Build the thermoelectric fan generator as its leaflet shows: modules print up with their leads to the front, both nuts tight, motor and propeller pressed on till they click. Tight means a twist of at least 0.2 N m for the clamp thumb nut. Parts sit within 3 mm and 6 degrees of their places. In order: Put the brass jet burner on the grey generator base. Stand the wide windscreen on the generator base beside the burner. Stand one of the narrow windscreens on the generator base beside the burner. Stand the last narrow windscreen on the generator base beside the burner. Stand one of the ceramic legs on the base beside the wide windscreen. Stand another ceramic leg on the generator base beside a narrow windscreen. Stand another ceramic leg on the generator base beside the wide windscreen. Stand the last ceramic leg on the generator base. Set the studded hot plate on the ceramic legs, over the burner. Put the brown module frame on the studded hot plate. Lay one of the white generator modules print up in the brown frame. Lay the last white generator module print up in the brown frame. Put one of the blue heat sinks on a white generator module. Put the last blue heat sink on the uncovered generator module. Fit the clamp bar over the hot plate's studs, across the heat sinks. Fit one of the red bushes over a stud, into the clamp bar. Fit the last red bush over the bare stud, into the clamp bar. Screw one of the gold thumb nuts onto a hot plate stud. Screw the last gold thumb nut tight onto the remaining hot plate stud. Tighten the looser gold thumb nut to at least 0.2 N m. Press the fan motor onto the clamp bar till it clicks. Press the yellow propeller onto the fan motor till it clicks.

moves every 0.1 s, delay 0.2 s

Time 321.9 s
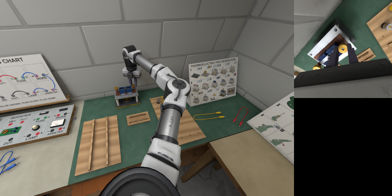C543 R479617405500600500596500473024e530569332

hold
hold
R500500500500508500500
R500500500500516500500
R500500500500521500500
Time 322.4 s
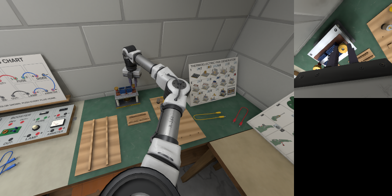C543 R479617405500600500597500477024e530569332

R500500500500521500500
R500500500500515500500
hold
hold
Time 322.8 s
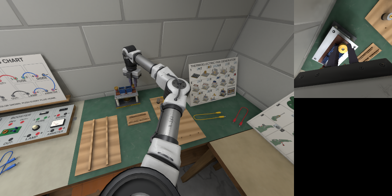C543 R479617405500600500588500452024e530569332

hold
R501500500500501500515
R500500500500501500514
hold
hold
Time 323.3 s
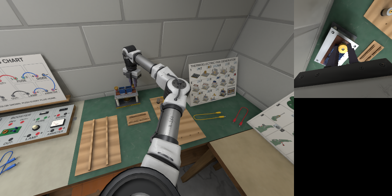C543 R479617405500600500587500450024e530569331

hold
R500500500
hold
hold
R500496500
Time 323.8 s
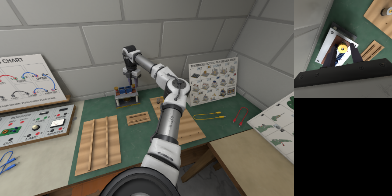C543 R479617405500600500586500449038e530569332

R500492500500499500500
R499486499500498500500
R497483498500497500500
R491483497500493500500
R485484496500488500500
